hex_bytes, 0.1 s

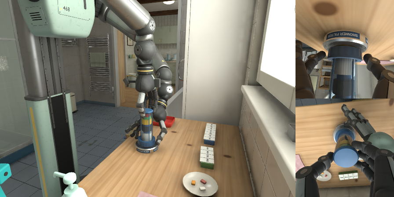R -7 227 662, 1 100 1, 37 -1 93, 44, tips 0 -29 143, 23 22 145, 0 33 146, -23 23 145. L -3 345 669, -36 71 -61, 86 0 -52, 80, tips 0 50 145, 23 -89 140, 0 -48 147, -23 -92 138. Base. Camera 385, 0 25 97, 100 0 0

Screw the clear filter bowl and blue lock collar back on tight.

800800800800800800C398008008008008008008008008008008008007F47EF80766B80366E558800800800800800800800810802800800800800800800
